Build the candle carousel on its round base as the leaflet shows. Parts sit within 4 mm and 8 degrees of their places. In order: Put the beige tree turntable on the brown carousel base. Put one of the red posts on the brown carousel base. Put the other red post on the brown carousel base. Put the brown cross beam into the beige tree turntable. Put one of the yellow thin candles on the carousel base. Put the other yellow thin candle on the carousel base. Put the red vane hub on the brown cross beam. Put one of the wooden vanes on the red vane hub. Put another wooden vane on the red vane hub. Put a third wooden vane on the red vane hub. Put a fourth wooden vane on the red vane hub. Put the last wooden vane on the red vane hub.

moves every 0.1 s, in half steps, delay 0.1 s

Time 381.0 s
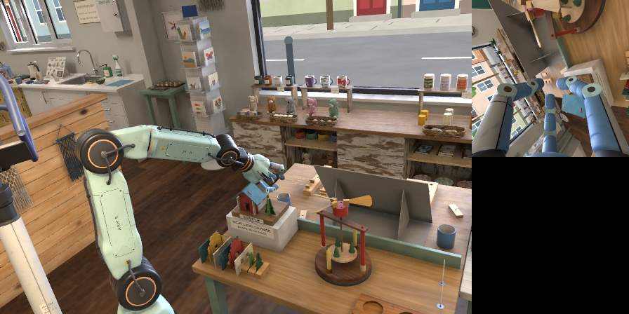C525 R507654534558570542419554522024t500480647i518510646m483510647e398583469

B564531470
B565531470
B563530470
B562529470
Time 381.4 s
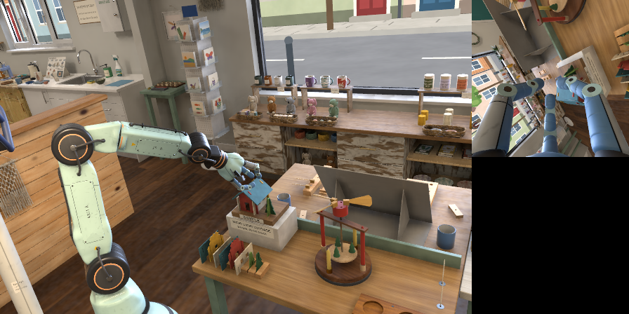C525 R488654543562570537421554529024t500480647i518510646m483510647e374583488

B558528472
B556527474
B552525475
R500500500 B548523477
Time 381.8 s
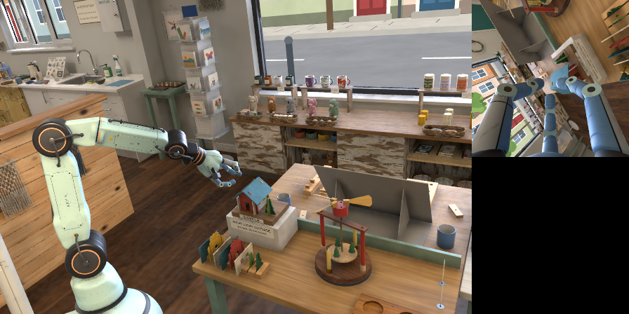C525 R472654552564570531424554536024t500480647i518510646m483510647e353583508

B544521479
B539519482
B534517484
B528514486
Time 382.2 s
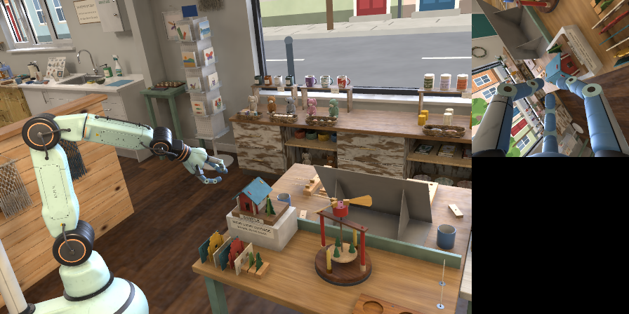C525 R461654559566570527426554540024t500480647i518510646m483510647e339583523

B523512489
B517509492
B511506494
hold
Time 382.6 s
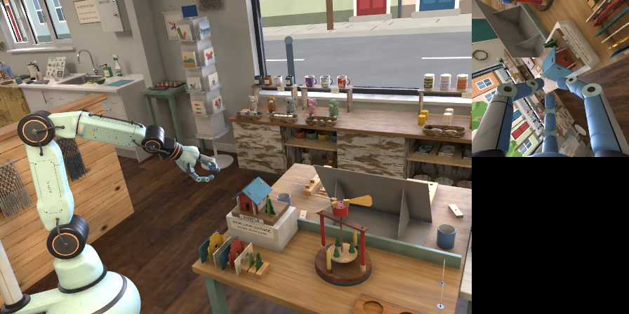C525 R453654565567570524428554543024t500480647i518510646m483510647e331583532

hold
hold
hold
hold
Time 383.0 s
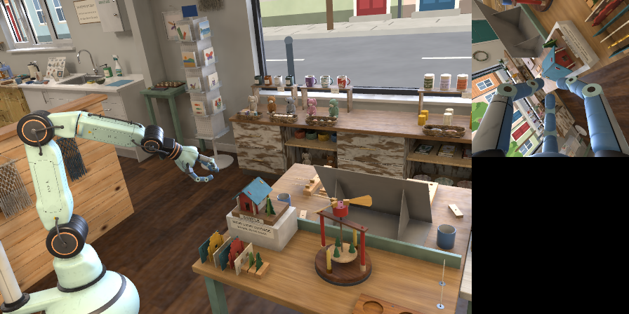C525 R453654564567570524428554544024t500480647i518510646m483510647e331583533

hold
hold
hold
B502499499
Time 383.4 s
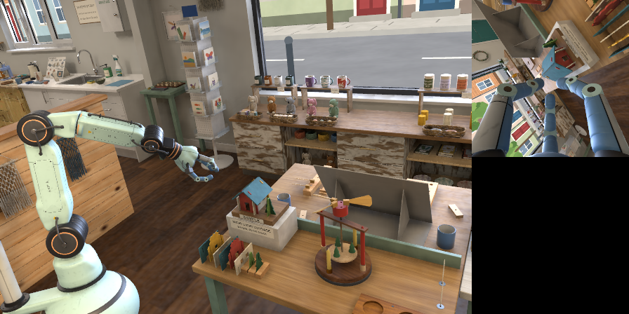C525 R453654565567570524428554544024t500480647i518510646m483510647e331583533

B507496496
B514493491
B522489487
B528486484
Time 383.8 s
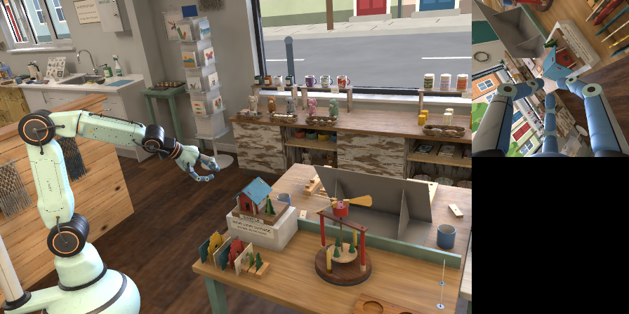C525 R454654565568570523429554545024t500480647i518510646m483510647e332583536

B534483481
B539480477
B545477473
B549475471
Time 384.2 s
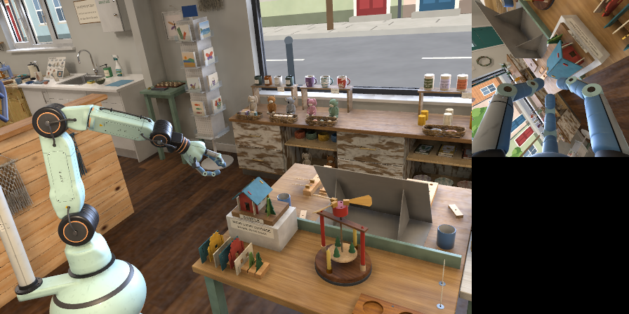C525 R461654574569570520432554549024t500480647i518510646m483510647e337583551

B553472469
B556470467
B559469464
B561468464
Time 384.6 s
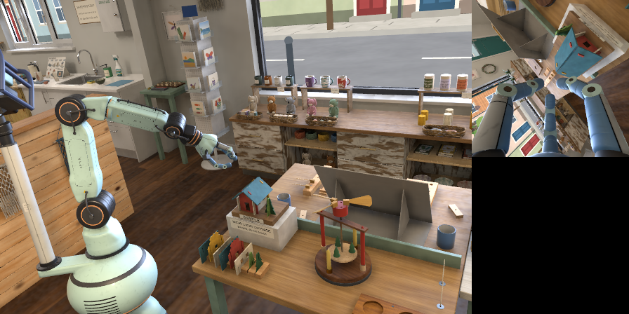C525 R470654584570570514436554554024t500480647i518510646m483510647e346583575

B563467463
B563467463
B562467462
B562467463
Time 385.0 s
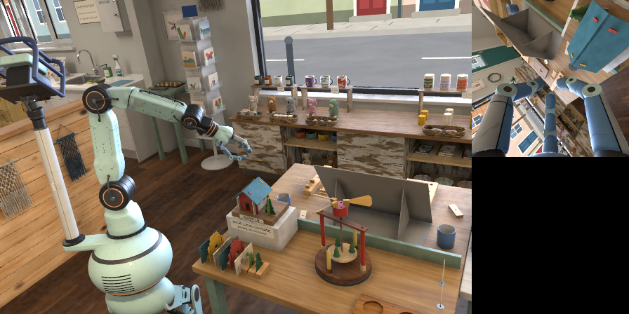C525 R487654599571570505443554562024t500480647i518510646m483510647e361583602

B560468464
B559469465
B555471467
B552473469
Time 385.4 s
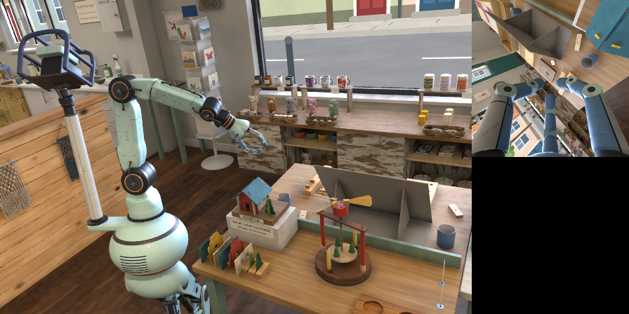C525 R503654610572570497450554568024t500480647i518510646m483510647e378583626

B548475472
B543478475
B537481478
B532484481
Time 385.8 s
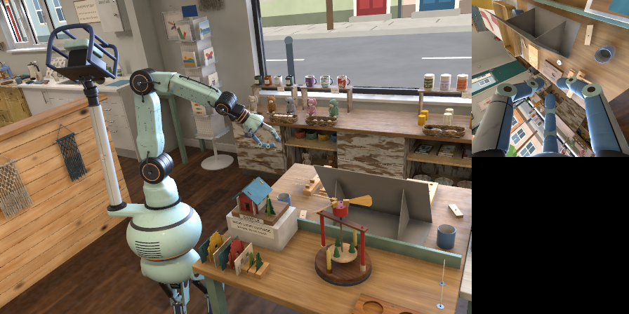C525 R517654617571570491456554572024t500480647i518510646m483510647e393583645

B526487484
B520490488
B513493492
B506497496
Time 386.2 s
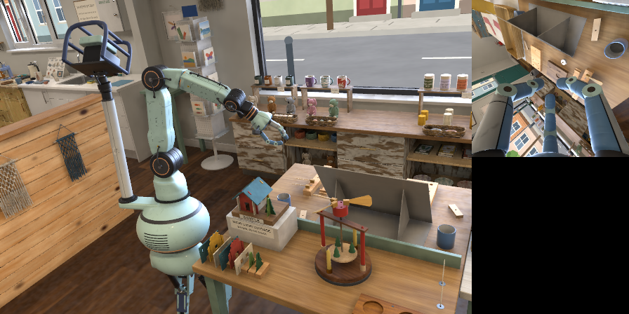C525 R525654620570570487460554574024t500480647i518510646m483510647e403583654

hold
hold
hold
hold
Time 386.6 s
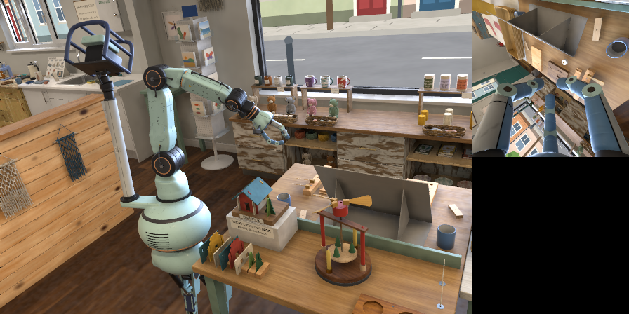C525 R525654620570570486461554574024t500480647i518510646m483510647e404583655

hold
hold
R505508507499500503500
R512520517501498506500
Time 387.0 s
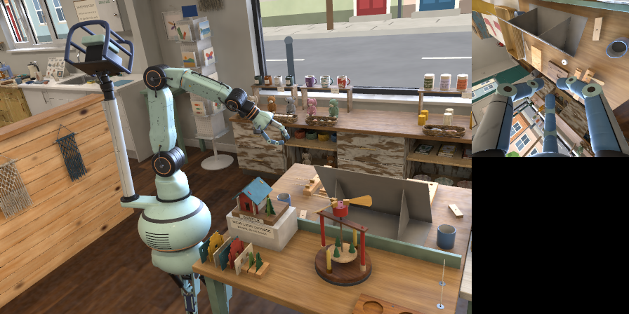C525 R525654620570570486461554574024t500480647i518510646m483510647e404583655

R522534525502498514500
R529546535503496523500
R538560547505492531500
R543570553506490532500
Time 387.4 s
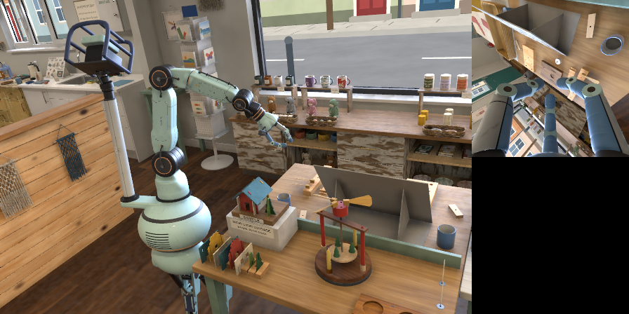C525 R530661626563577489454549574024t500480647i518510646m483510647e412583654

R547578558506488528500
R548580560507486521500
R546582560505486511500
R544584559502486504500
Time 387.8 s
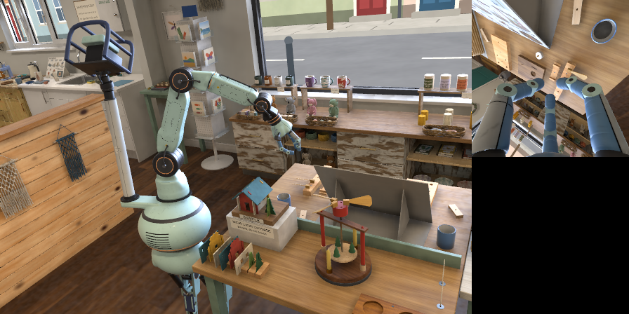C525 R539678638546589496439534571024t500480647i518510646m483510647e431589652

R544584559499486503500
R544584559499486507500
R545586557497488517500
R543586553494488527500
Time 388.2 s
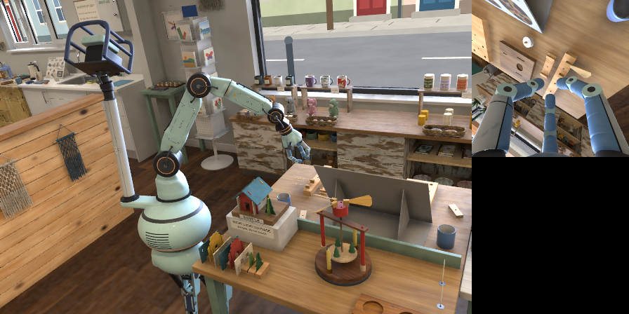C525 R549697651541591500430531564024t500480647i518510646m483510647e447598655

R542584549495490533500
R537580543495492537500
R527572532497494532500
R518564521498496525500
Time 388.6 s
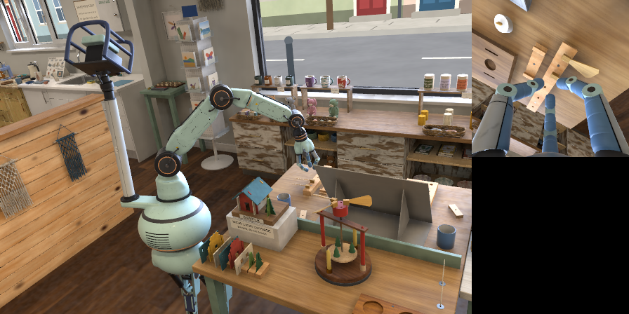C525 R557715662517598498420515558024t500480647i518510646m483510647e467617660

R507546510499498513500
R502530504
R500514500503500501500
hold
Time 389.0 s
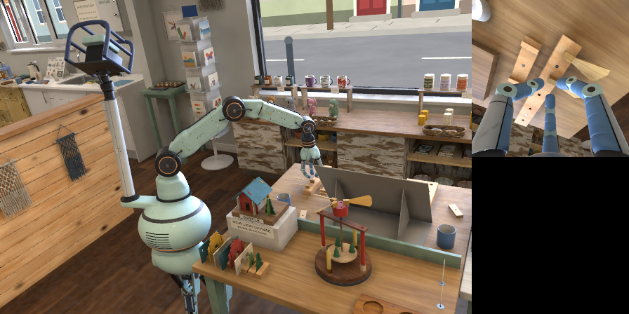C525 R559725665505600497417506556024t500480647i518510646m483510647e476630661

hold
hold
hold
hold
R500508500
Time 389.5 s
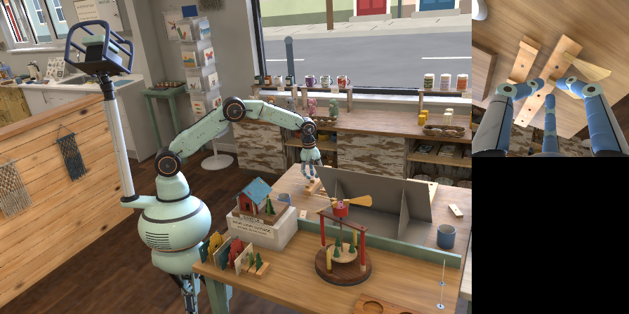C525 R559726665505600498417505556024t500480647i518510646m483510647e476630660

R500516500
R500522500
R500524500497498499500
R500522500
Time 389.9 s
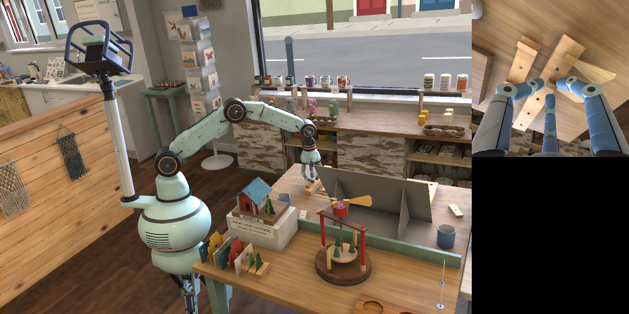C525 R559730665505600498417505556024t500480647i518510646m483510647e477632660

R500516500500500500500
R500508500
hold
hold
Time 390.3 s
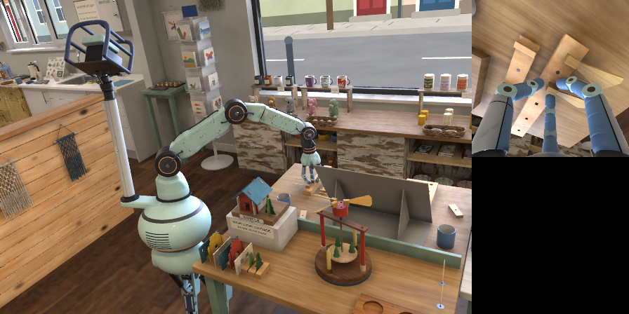C525 R559733665505600498417506555024t500480647i518510646m483510647e478633661

Rt500505500i496498500m505497500
hold
Rt500505500i496498500m505497500
Rt500505500i496498500m505497500
Rt500505500i496498500m505497499
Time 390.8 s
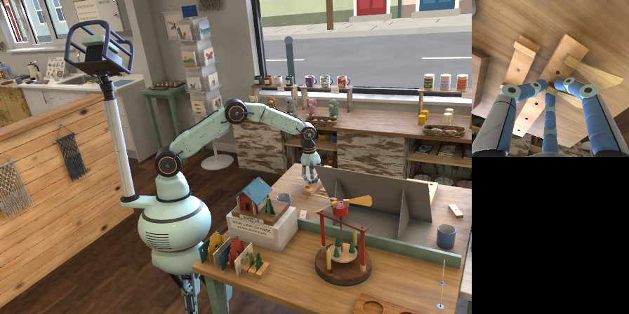C525 R559733665505600498417506555014t500485647i514508647m487507647e478633661

Rt500503500i499500500m501500499
Rt500503498i495498497m506497496
Rt500504497i494497496m508496496
hold
Rt500503498m507497497
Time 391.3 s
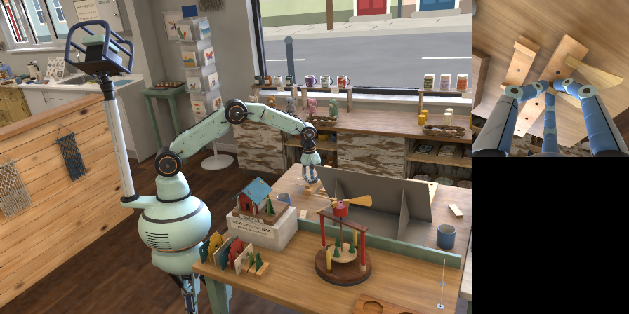C525 R559733665505600498417506555010t500488646i513507646m489506647e478633661

Rm507498497
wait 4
R499498498
hold
hold
R500496500502500504500
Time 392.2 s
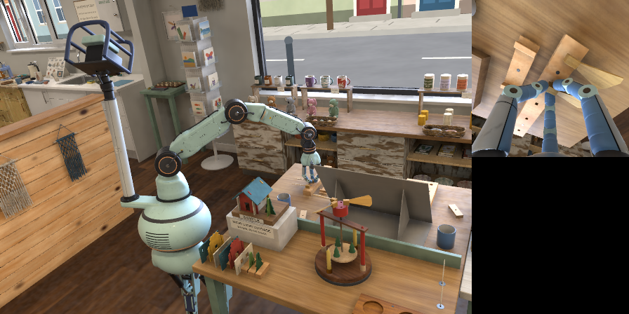C525 R559733665505600498417506555010t500488646i513506646m488506647e478633661

R502490499504500505500
R502480499503500503500
R500474500
R500468500501502502500
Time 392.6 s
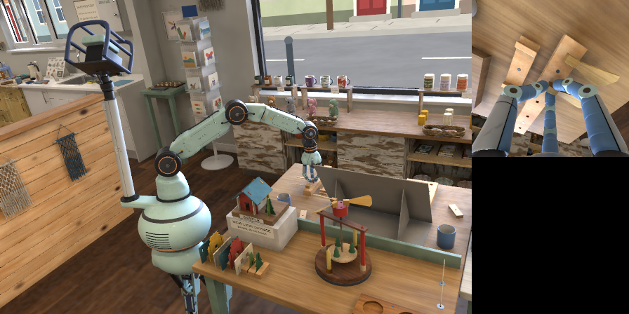C525 R559731665503600499417503555010t500488646i513506646m489506647e478634660

R499464498501504502500t500502499i495500498m506498497
R497456493500514500500i495500499
R493446484498526501500
R485432467498540501500t500501500
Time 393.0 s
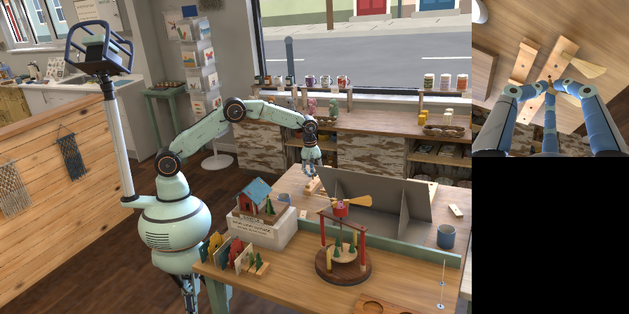C525 R559724665502600500418502558010t500488646i513507646m489506647e476630659

R478424451500554500500i495499498
R473420440500568500500
R471422434499578503500t500502499i494498497
R472426432499582503500t500503499m507498497
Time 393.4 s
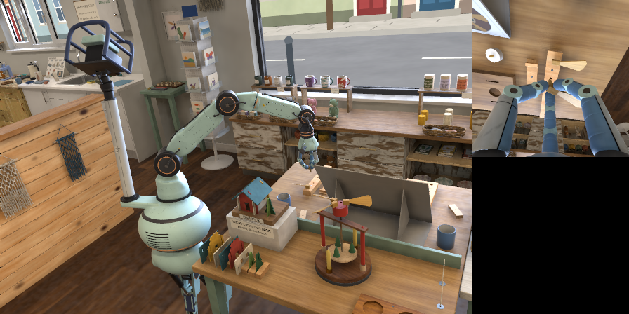C525 R555709656502600499443502582010t500488646i513507647m489506647e470619655

R471430430498584501500
R470430428498588501500
R469434431498588501500
R470434428496588502500i494498497
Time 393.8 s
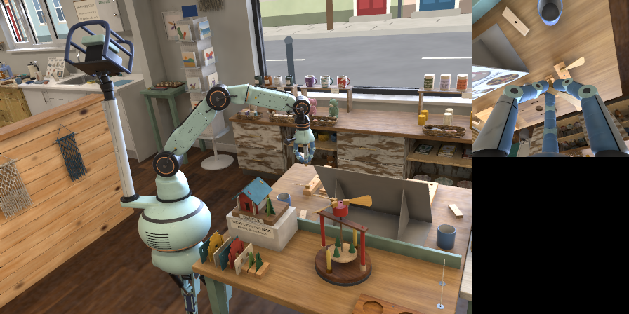C525 R548691639501600498511502599010t500488646i513507646m489506647e463610648

R469434426496588502500
R469434424497586499500
R466434423497582499500
R467434425496574500500
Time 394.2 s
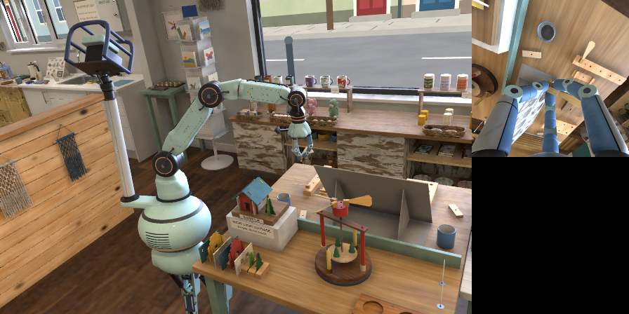C525 R541676623500600497570502572010t500488646i513507646m489506647e457605642

R471440430496564500500
R476450441498548501500
R478460451498534501500t500501499i495499498m506498497
R485472465498522501500t500502499i494499498m507498497
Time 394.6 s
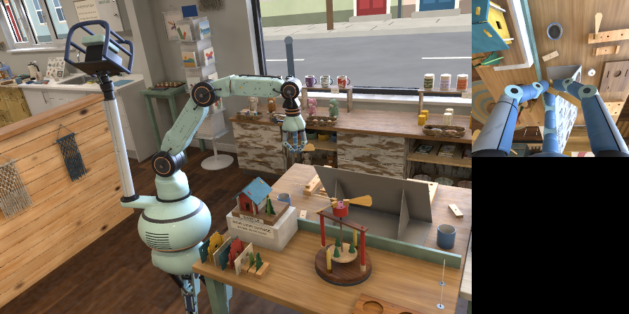C525 R534663607499600496595502531010t500488646i513507646m489506647e453602637

R490482478500514500500t500501499i495499498m506499497
R496492491
hold
Rt500501500
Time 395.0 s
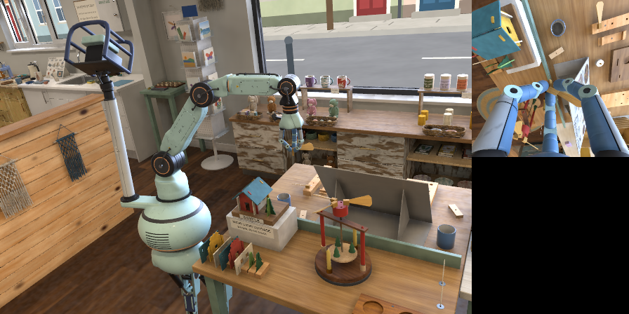C525 R532659602498600496598502519010t500488646i513507646m489506647e452601634

R500500500m506498498
Ri494499498
B496502502
B490505506
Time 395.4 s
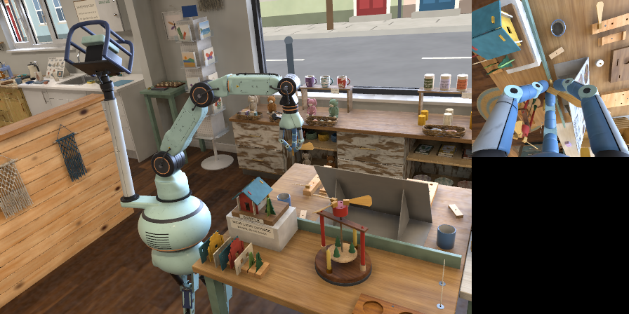C525 R532659602498600496598502519011t500488646i513507646m488506647e452601634

B483508510
B476510514
B469513517
B463516521
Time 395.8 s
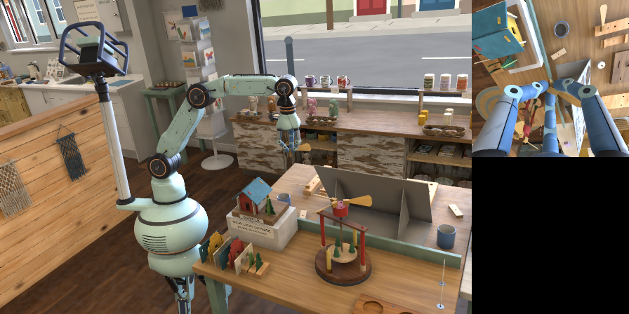C525 R528659601498600495597503522010t500488646i513507646m488506647e447601630

B458519524
B453521527
B448522530
B444523533
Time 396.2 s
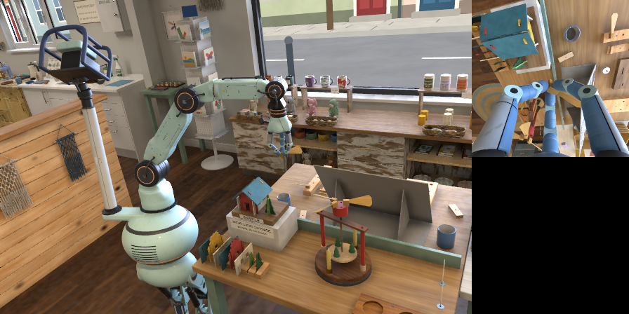C525 R518659595499600495596503529010t500488646i513507646m488506647e435601619

B441525534
B438526535
B435527537
B434528538
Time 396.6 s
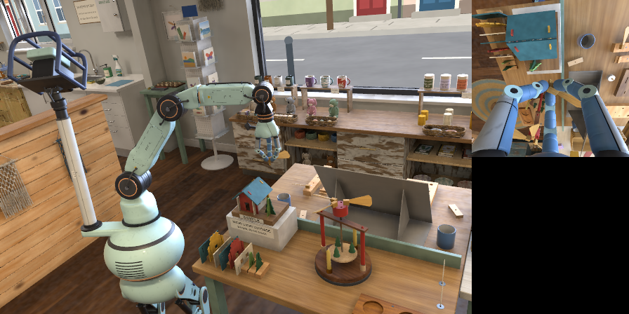C525 R506659587499600495592503539010t500488646i513507646m488506647e421601602

B434528538
B435527537
Rm507499497 B437527536
B438526536
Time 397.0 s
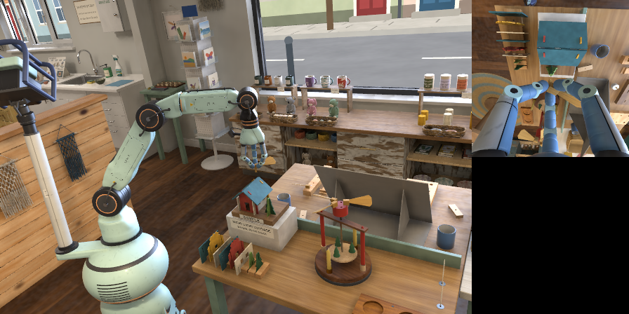C525 R492658575500600495587502549010t500488646i513507646m488506647e406601581

B441525534
B444524532
B448522530
B452520528
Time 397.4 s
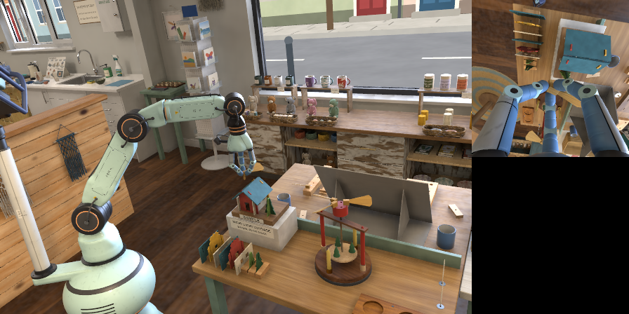C525 R481659564500600495581502558010t500488646i513507646m489506647e394601561

B458518524
B464516521
B470514517
B476511514
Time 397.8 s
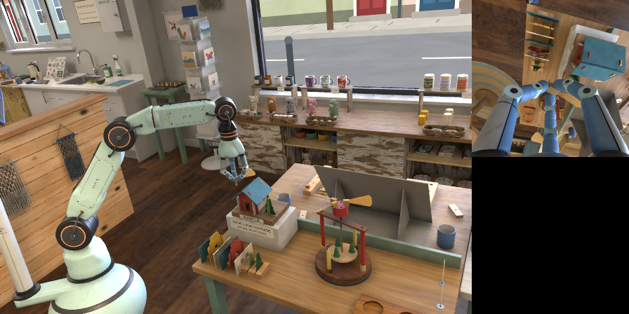C525 R474659555501600495577502564010t500488646i513507646m489506647e388601545

B483507510
B490504506
hold
hold
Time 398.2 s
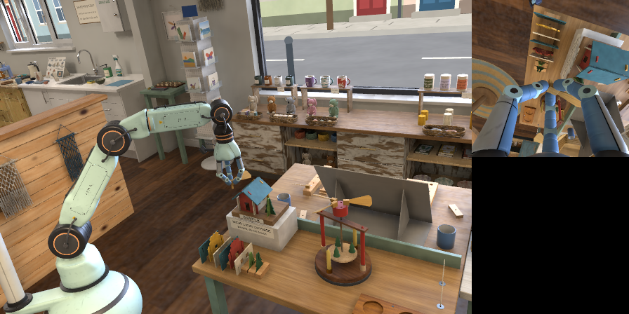C525 R471659551501600496575502566010t500488646i513507646m489506647e385601539

hold
hold
hold
B499500501
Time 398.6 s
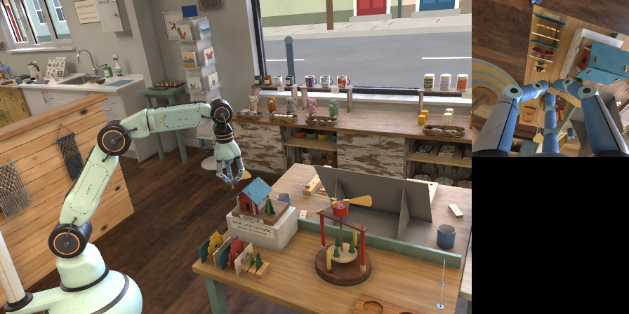C525 R471659552501600495575503566010t500488646i513507646m489506647e385601539

B495498505
B487496512
B479493520
B471490528
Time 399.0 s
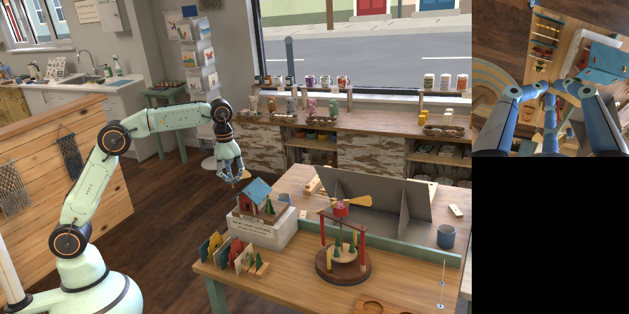C525 R471658553501600495574503568010t500488646i513507646m489506647e386601538

B463487535
B457485540
B451483546
B446480552
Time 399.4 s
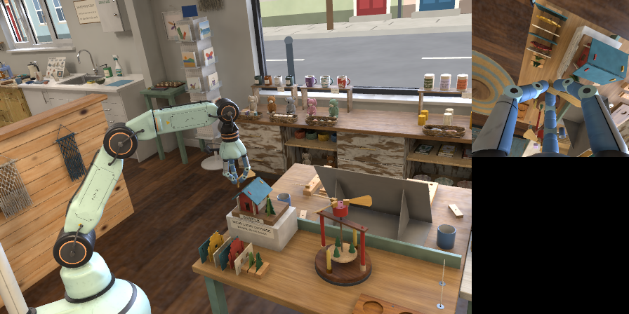C525 R476659552501600495568503574010t500488646i513507646m489506647e393601530

B443478556
B439477559
B436476562
B435476563
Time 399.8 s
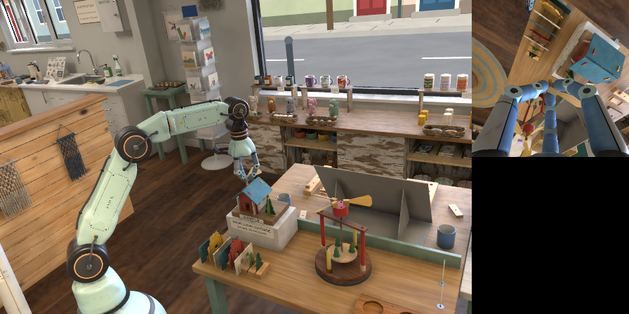C525 R485659555502600496553502585010t500488646i513507646m489506647e407601518

B435476562
B435475563
B437476562
B439477559
